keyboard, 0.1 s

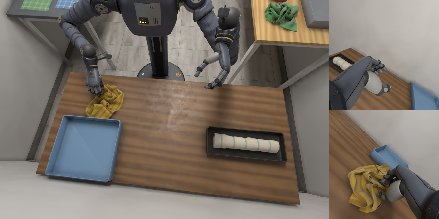R -392 817 398, 2 97 -26, 7 -26 -96, 25, tips 15 26 125, 21 67 126, 4 67 125, -12 68 122, -27 69 109. L 122 497 280, -72 50 -48, -56 0 83, 41, tips 15 -19 124, 21 -75 126, 4 -74 125, -12 -75 122, -27 -77 109. Base. Camera 877, -3 95 32, 100 3 0

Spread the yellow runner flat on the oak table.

R> f7 s2 L> x1
